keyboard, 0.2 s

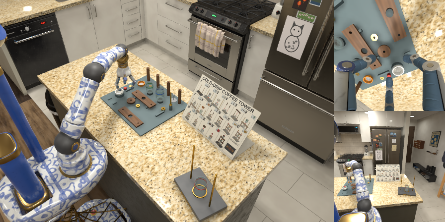R -261 1010 1314, -1 100 0, -96 -1 29, 69, tips 0 -42 146, 37 22 146, -37 21 146. Base. Camera 1163, 0 68 73, 100 0 0

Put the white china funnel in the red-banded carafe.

> a30 f27 w38 q5
